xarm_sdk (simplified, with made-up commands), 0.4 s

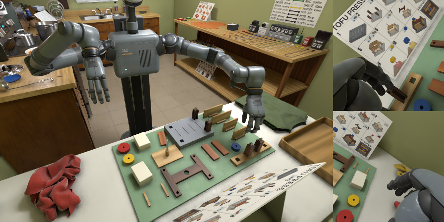R 494 -205 308, 0 0 -100, 100 0 0, 96, tips 17 -13 122, 29 106 123, 6 107 125, -18 107 121. L 709 373 151, 0 0 -100, -95 30 0, 50, tips 17 -14 124, 27 -80 125, 6 -80 125, -13 -40 66. Camera 1155 -154 672, -76 25 -60, 31 95 0
right.set_servo_cartesian([493.7, -204.7, 307.6, 180.0, 0.0, 90.0])
right.set_gripper_position(850)
right.move_thumb(16.8, -12.7, 121.9)
right.move_index(29.1, 106.0, 123.5)
right.move_middle(5.6, 107.0, 124.6)
right.move_ring(-18.0, 106.8, 121.1)
left.set_servo_cartesian([709.0, 372.5, 150.8, 179.8, -0.1, -107.5])
left.set_gripper_position(442)
left.move_thumb(17.2, -13.6, 123.6)
left.move_index(26.5, -79.7, 124.9)
left.move_middle(5.6, -80.5, 125.0)
left.move_ring(-13.1, -40.3, 66.4)

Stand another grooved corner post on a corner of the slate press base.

right.set_servo_cartesian([493.9, -204.8, 307.5, 180.0, 0.0, 90.0])
left.set_servo_cartesian([743.3, 404.0, 140.6, 180.2, 0.2, -89.8])
left.set_gripper_position(443)
left.move_thumb(17.3, -13.7, 123.6)
left.move_index(26.3, -79.7, 124.9)
left.move_middle(5.6, -79.8, 125.0)
left.move_ring(-13.3, -40.2, 65.9)
